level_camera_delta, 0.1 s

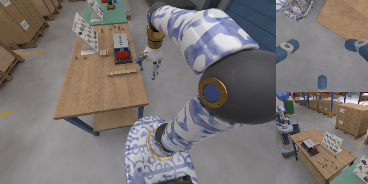R 70 395 399, 0 100 0, -18 0 98, 84, tips 0 -50 146, 43 25 147, -43 26 146. Base. Camera 714, 0 83 55, 100 0 0

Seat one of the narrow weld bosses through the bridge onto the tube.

R500500500500500500501t500500500i500501500m500500500 B500517500
